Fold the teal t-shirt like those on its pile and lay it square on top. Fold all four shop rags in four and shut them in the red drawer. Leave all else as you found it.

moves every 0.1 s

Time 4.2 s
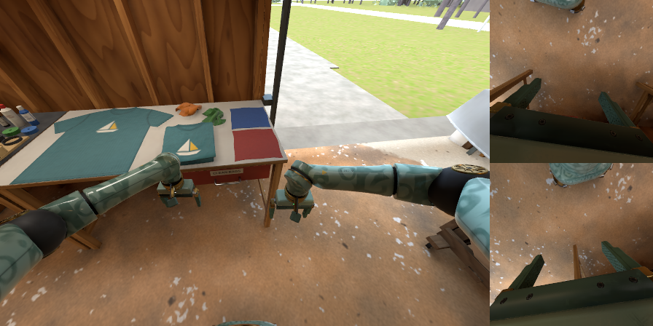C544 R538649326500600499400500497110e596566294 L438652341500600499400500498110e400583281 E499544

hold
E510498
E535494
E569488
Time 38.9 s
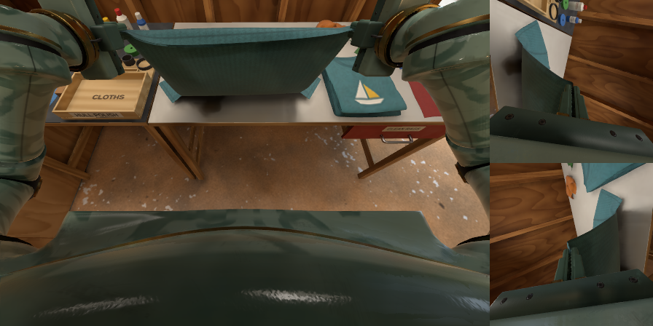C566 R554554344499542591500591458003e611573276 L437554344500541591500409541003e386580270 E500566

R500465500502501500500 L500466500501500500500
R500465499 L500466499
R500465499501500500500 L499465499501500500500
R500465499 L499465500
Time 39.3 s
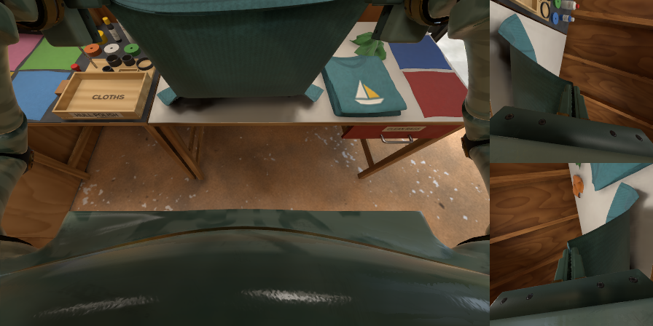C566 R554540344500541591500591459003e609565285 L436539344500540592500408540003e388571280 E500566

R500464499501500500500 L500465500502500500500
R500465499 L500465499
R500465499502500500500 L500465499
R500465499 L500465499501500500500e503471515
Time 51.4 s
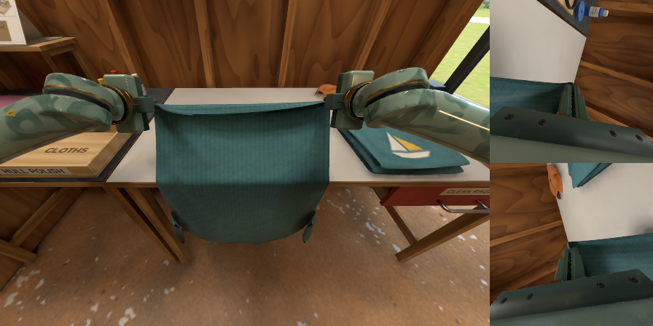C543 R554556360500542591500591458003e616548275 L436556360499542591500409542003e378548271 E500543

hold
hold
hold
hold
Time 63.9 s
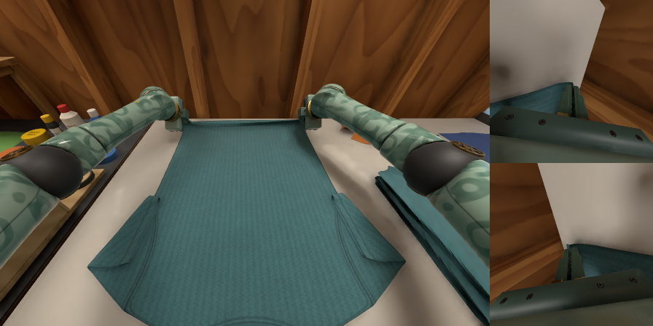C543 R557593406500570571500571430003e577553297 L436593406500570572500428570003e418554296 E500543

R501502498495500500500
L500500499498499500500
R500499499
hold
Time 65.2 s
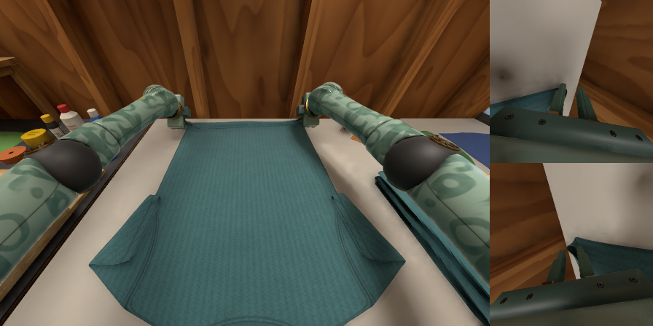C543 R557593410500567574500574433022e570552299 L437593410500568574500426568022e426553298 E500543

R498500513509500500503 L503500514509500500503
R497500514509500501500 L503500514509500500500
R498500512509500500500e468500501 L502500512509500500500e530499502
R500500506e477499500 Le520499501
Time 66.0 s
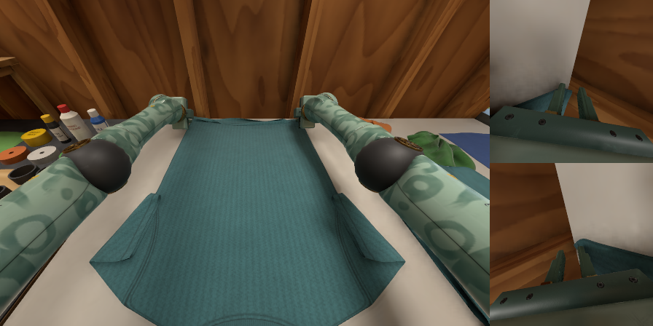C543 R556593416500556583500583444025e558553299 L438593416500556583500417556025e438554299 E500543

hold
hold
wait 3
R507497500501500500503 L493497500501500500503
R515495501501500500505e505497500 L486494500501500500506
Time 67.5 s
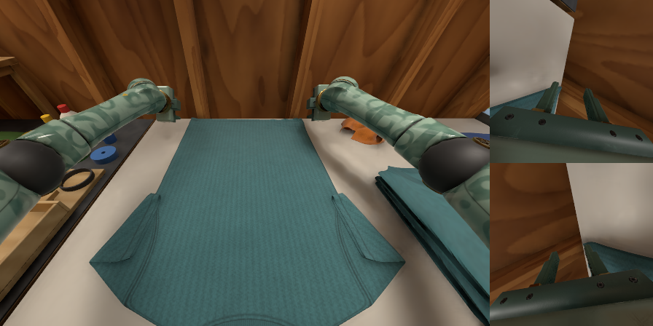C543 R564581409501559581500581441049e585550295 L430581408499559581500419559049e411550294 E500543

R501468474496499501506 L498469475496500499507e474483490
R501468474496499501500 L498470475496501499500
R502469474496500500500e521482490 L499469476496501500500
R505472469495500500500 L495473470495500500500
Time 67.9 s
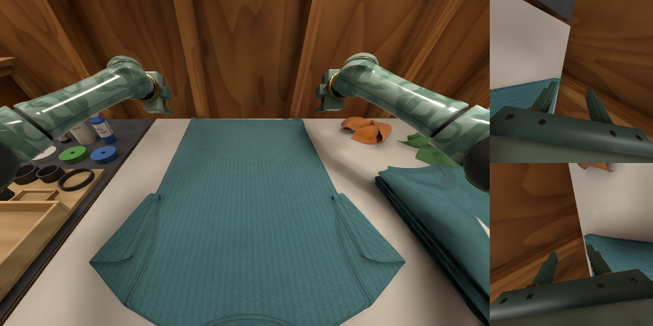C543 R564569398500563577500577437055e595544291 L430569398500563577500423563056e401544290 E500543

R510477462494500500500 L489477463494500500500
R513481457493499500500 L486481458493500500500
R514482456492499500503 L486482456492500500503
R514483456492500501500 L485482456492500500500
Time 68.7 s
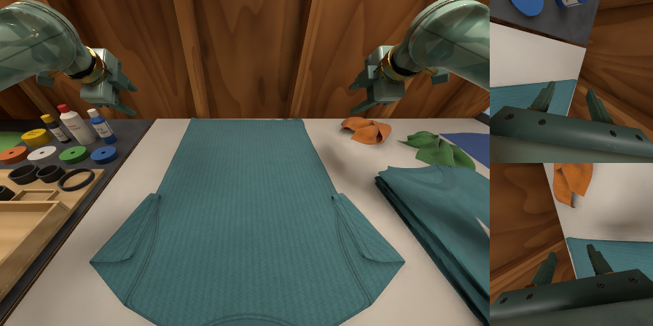C543 R575554364500577564500564423058e617534274 L419554364499577564500436577059e380534272 E500543

R514482457492500500503 L486482457491500499503
R510487469493500500500 L489487469493500499500
R504493485 L495494486
hold
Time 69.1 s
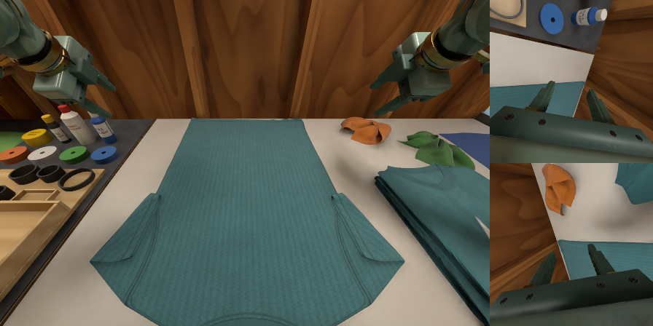C543 R579549351500581558500558419061e621531268 L414549351500581558499442581062e375531266 E500543

R500500501
R500499500
hold
hold
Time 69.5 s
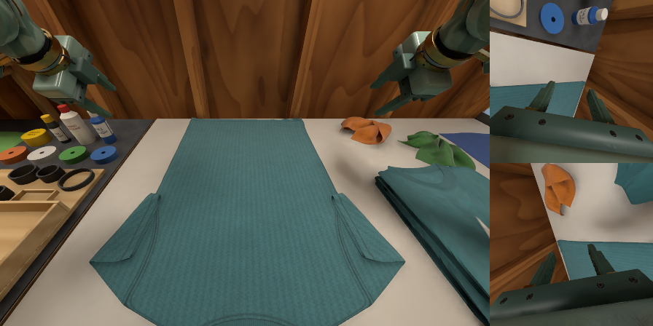C543 R579549351500582557500557418061e621530268 L415549351500582557499443582062e375531266 E500543

hold
hold
R506503504499496496500 L517502494497497499500
R512506508498492491500 L534506488494493498500
R516508511498490489500 L543508486493492498500
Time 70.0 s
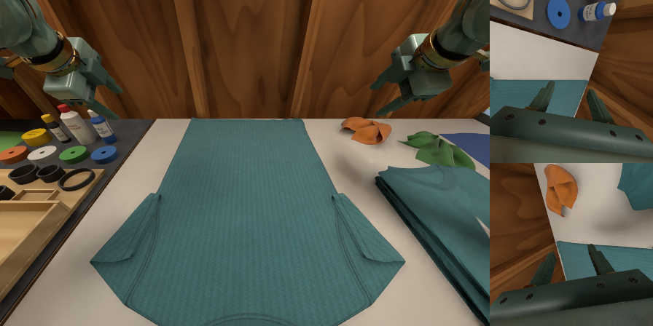C543 R582550353502583556508556417061e621531269 L421550349499584554495446584062e378529269 E500543

R515507511498491489497 L542507486493492498497
R514507510498491489500 L541507486493491497500
R514507510498490489500 L542507486492491497500
R515507510498490489500 L543508486492492497500
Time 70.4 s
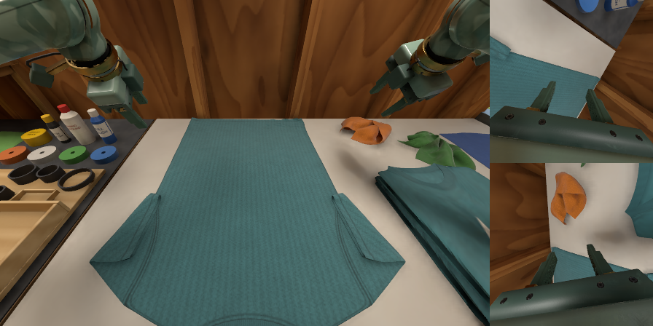C543 R588553358507584554528550418058e619533271 L439553344496589545482455588059e387524276 E500543

R515507510498491489500 L542508486492492497500
R515507510498491489500 L542507486493492497500
R515507511498490489500 L542507486493492497500
R515506511498490489500 L542507486492492497500
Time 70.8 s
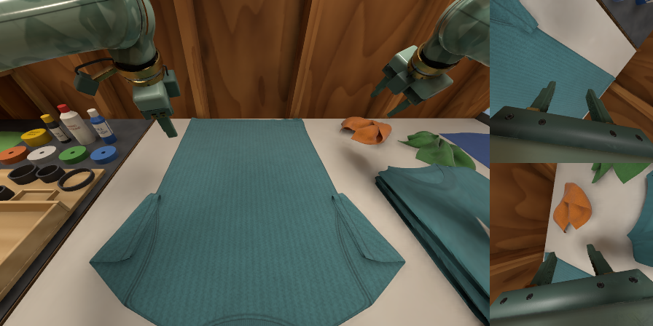C543 R593556362512584552545542421058e618534273 L454556339494593536472464589059e398518283 E500543

R514507511498491489500 L542507485492491497500
R514507510499491489500 L542507485493491497500
R515506510499490489500 L542507486493492497500
R515506511498490489500 L542507486492492497500
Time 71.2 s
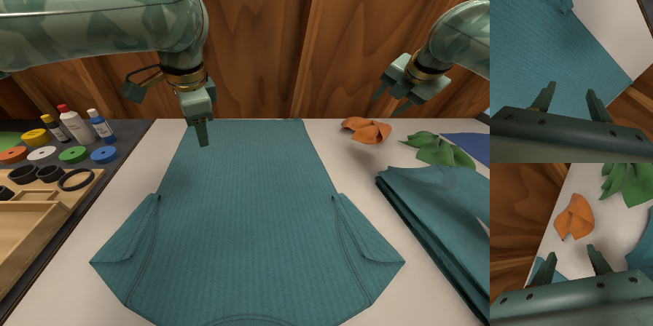C543 R600560367518583552563530429058e616536275 L474560333494597523458476588059e412513289 E500543

R515507511498491489497 L542507486492492497497
R514507511498491489500 L542507486493492497500
R514506510498490489500 L543507485493492497500
R514506510498490488500 L543507486493492497500
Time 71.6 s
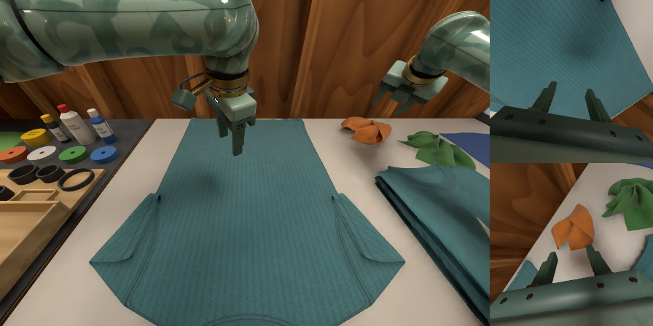C543 R606563372524582552577517438055e614537277 L492563327496599512447488584056e428511292 E500543

R515506511498491489500 L542507486493492497500
R515506511498491489500 L542507486493491496500
R513506510499491490500 L540506487494492497500
R508504506499494493500 L525503491496495498500
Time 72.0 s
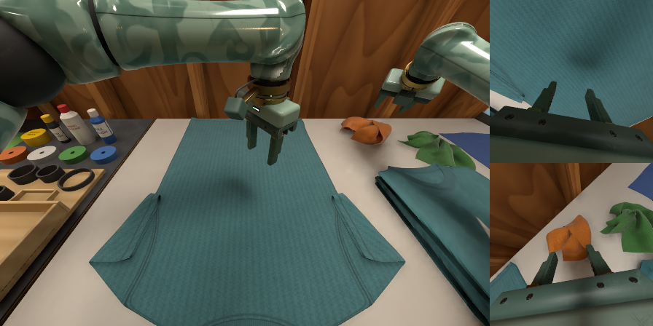C543 R612566377530579553586502449055e612539279 L509566322499600502436498577056e444512293 E500543

L509501496
hold
hold
hold
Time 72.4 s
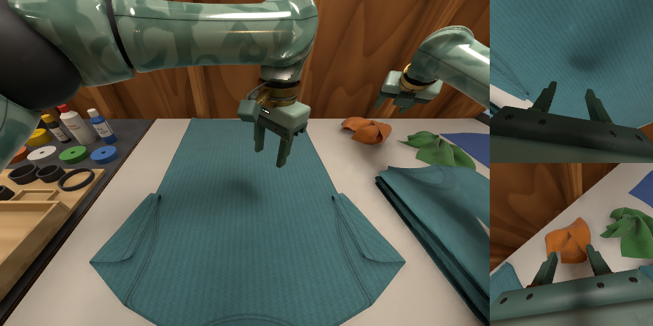C543 R613566377531579553587500450055e612539279 L512566321500600500435500576056e445513293 E500543

B500499505
B500497515
B500495527
B500493537
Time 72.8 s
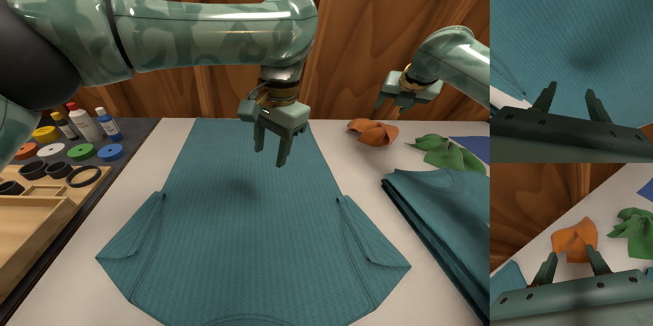C543 R613566377530579553587500450055e612539279 L512566321500600500435500576056e445513293 E500543

B500492547
L500499499 B500490556
B500488564
B500487571
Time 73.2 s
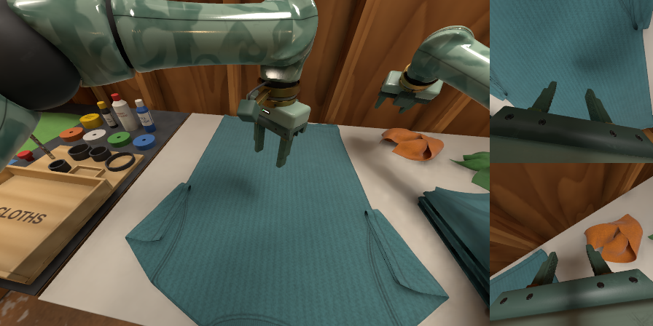C543 R613566377530579553587500450055e612539279 L512566321500600500435500576056e445513293 E500543

B500487576
B500486580
B500485583
B500485583
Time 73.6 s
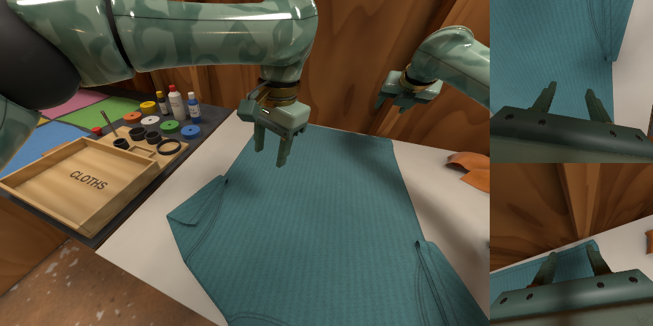C543 R613566377530579553587500450055e612539279 L512566321500600500435500576056e445513293 E500543

B500485583
B500485580
B500486576
B501487570
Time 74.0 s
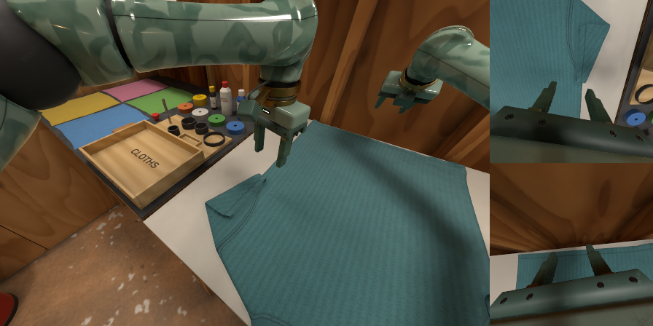C543 R613566377531579553587500450055e612539279 L512566321500600500435500576056e445513293 E500543

B501489564
B500490556
B499491548
B500493537
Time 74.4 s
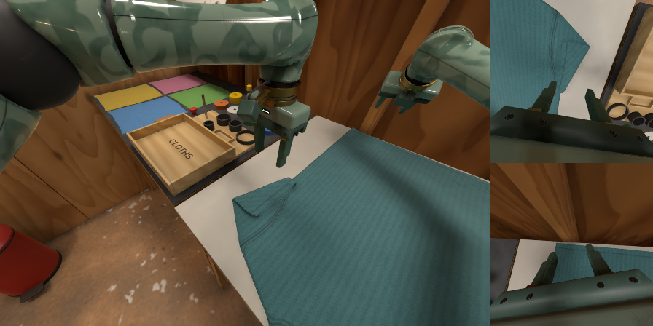C543 R613566377531579553587500450055e612539279 L512566321500600500435500576056e446513293 E500543

B500495527
B500498516
hold
hold
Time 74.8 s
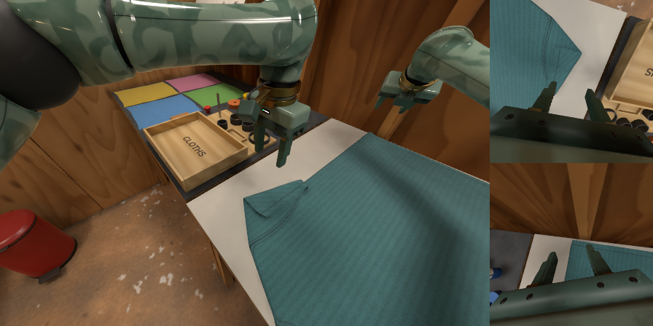C543 R613566377531579553587500450055e612539279 L512566321500600500435500576056e445513293 E500543

hold
hold
hold
hold
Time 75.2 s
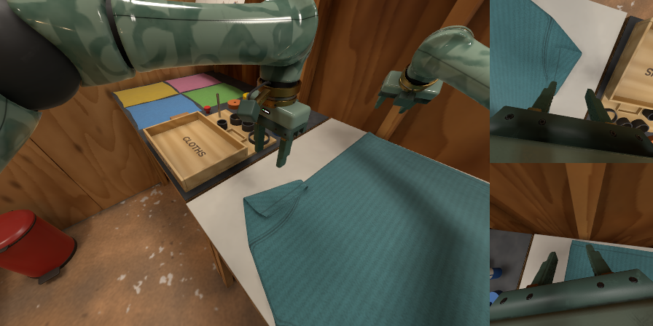C543 R613566377530579553587500450055e612539279 L512566321500600500435500576056e445513293 E500543

E486494
E460483
E433472
E422467
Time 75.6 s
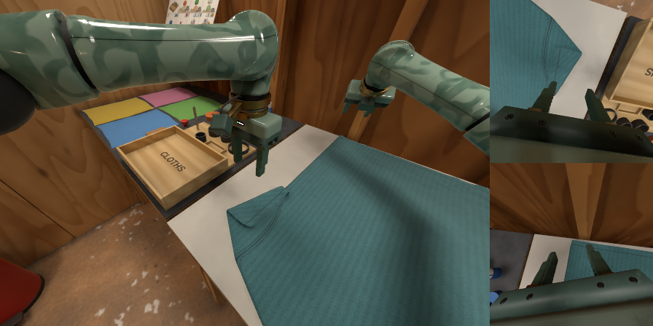C539 R586568394521579558594500465055e602541297 L496568321500600500424500565056e435514283 E490539

E435472
hold
hold
hold
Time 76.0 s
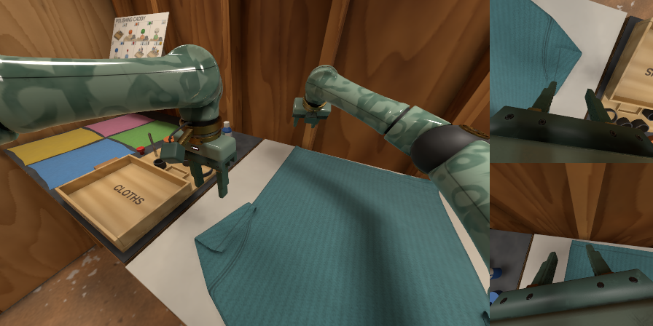C534 R555570406511579560598500483055e587543314 L479570319500600500413500550056e426516270 E480535

hold
hold
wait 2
R500515504499501500500 L498515494
R501532509498502500500 L496531488
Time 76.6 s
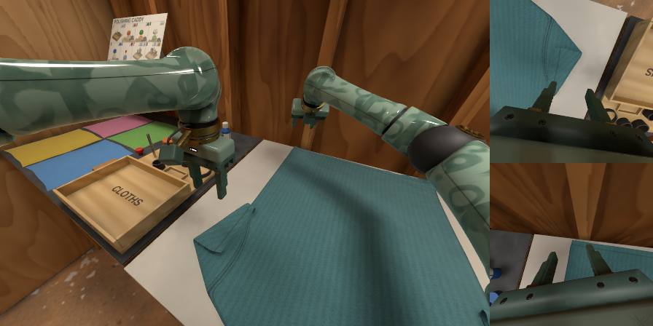C534 R555571407511579560598500482055e586544315 L478572318500600500413499550056e425517270 E480534

R500541512497502501500 L494540486
R500539511497502501500 L494540487500501499500
R501538510497502501500 L495539485
R501537510498502500500 L495537486
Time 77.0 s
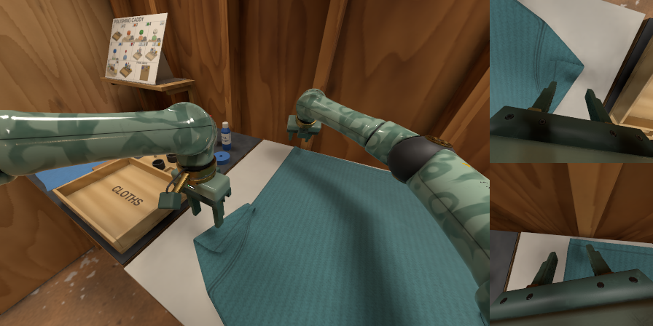C534 R555588412512582556598500479055e580550316 L476589313500600500414500550056e418525271 E480534

R500528506499501500500 L497528491
R500517502 L499518496
R501510499 L500512499
R500510499 L500512499
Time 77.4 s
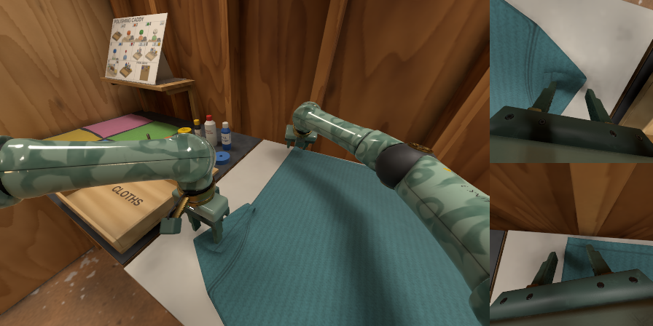C534 R555598414512583555598500479055e577553317 L475598311500600500414500550056e416530271 E480534

R500511500 L500512500
R500510500 L500511499
R500505499 L500507499
hold
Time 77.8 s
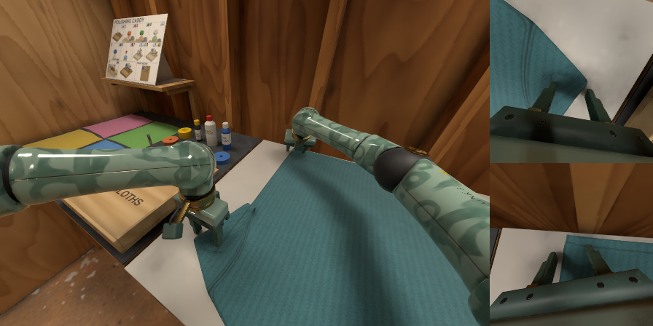C534 R555601414512583555598500479055e577555317 L475601311501600500413501550055e416533272 E480534

R500502500 L500507500
hold
L500507500500500501500
R500502500499500499500 L500506500499500499500
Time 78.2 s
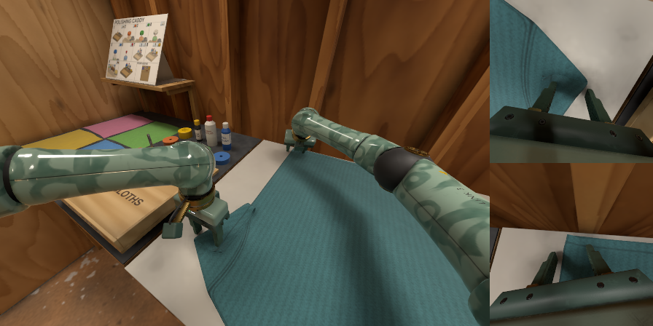C534 R555601414512582555598500479055e577555317 L475601311502600500413502550055e416533272 E480534

R500502500498500497500 L500506500497500496500
R500502500498500497500 L500506500496500494500
R500502500499500497495 L500505500496500494495
R501501500 L501506499
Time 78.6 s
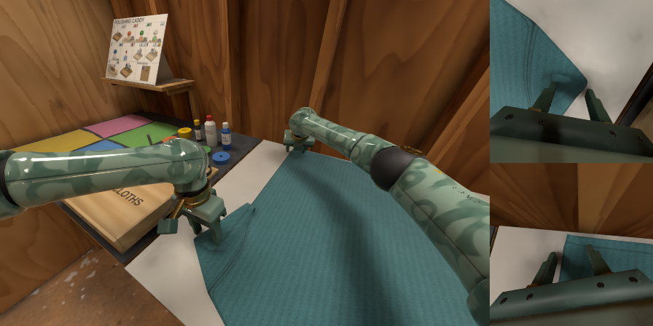C534 R555601414516583554598495479055e575555318 L475601311509600495414510550053e413536272 E480534

R502502500499501499490 L503506498498500498492
R505502499 L505506497
R506501499500500500492 L508506495499500498493
R506501499 L508505494
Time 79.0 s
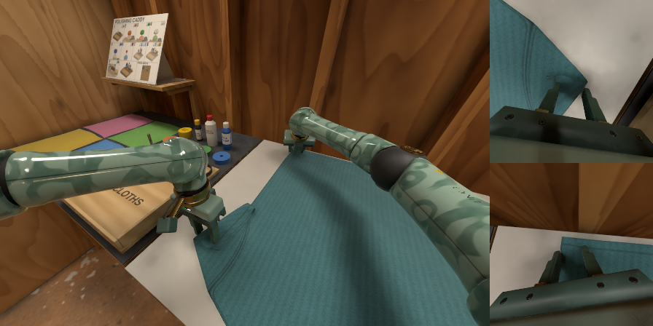C534 R556601413517583554598494479038e576555318 L475601311508600496414509550043e414535271 E480534

R505501499500500500497 L509505494498500497490
R505501499 L509505495498500497490
R504501500500500500494 L508504496498500497494
R504501500 L509504495
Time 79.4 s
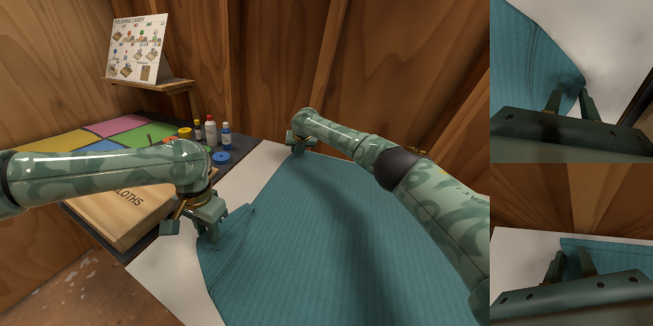C534 R557601413517582554598494479028e577555317 L476601310508600495414510550030e414535272 E480534

R504501499
L506504496
L506504497
hold
